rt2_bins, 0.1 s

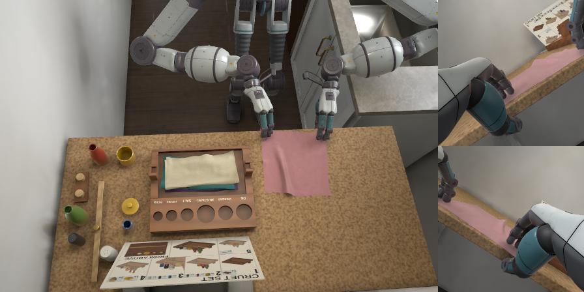R 612 -67 7, 59 12 -80, 79 13 60, 34, tips 21 31 153, 30 85 154, 5 86 154. L 617 153 -3, 60 -8 -79, -79 11 -61, 55, tips 21 -20 153, 30 -96 154, 6 -96 154. Base. Camera 1214 -303 1214, -40 4 -91, 3 100 3

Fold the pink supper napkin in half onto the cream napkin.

0 128 128 127 128 128 128 183 128 128 128 128 128 128 128 128 128 128 128 127 128 128 128 136 128 128 128 128 128 128 128 128 128 128 128 128
